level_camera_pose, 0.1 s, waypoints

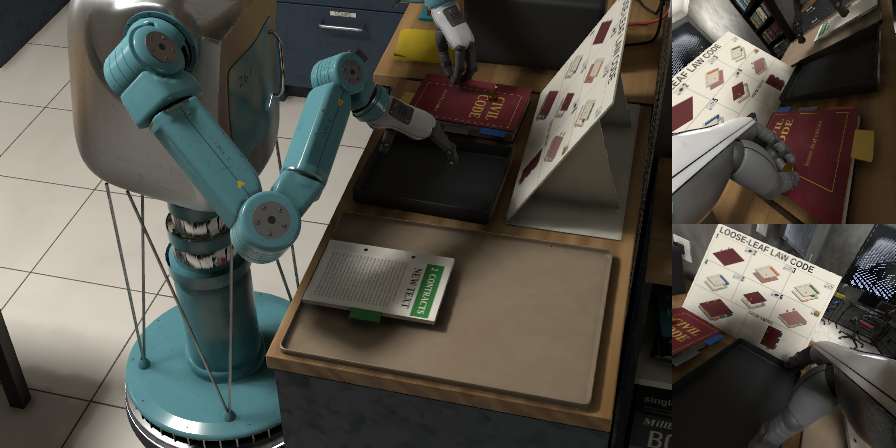R 82 1040 1469, 11 94 31, 94 0 -33, 96, tips 15 -12 123, 21 106 124, 4 106 125. L 173 1086 1790, 0 100 0, -57 0 82, 10, tips 16 -35 124, 24 -59 125, 6 -60 125. Base. Camera 1143, -3 63 78, 100 5 0
R521760617511594531594500467096t500500500i500500500m500500500 L543772698500600500443500582010t500500500i500500500m500500500 B500500500

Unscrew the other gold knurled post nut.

L542772696499600500437500577000t499491498i500503499m500504498 B501500500
